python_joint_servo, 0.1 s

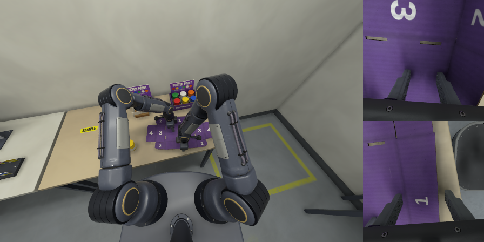R joints -34 60 -9 115 -61 15 -4, 379 -22 29, 14 1 -99, -99 -3 -14, 72. L joints -3 67 11 83 -38 38 -49, 523 48 16, 0 -13 -99, 100 3 0, 43. Torso joints 583. Base. Head -1 55. Camera 42 -1 786, 57 -1 -82, -2 -100 0
right.servo_j([-0.592, 1.051, -0.165, 2.011, -1.057, 0.256, -0.069])
right.gripper.move(0.072)
left.servo_j([-0.050, 1.172, 0.196, 1.445, -0.668, 0.671, -0.852])
left.gripper.move(0.043)
torso.move(0.583)
base.move(0.000, 0.000, 0.000)
head.move(-0.025, 0.962)

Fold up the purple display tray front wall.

right.servo_j([-0.593, 1.057, -0.169, 2.005, -1.062, 0.252, -0.070])
left.servo_j([-0.042, 1.197, 0.191, 1.435, -0.673, 0.654, -0.856])
left.gripper.move(0.044)
torso.move(0.582)
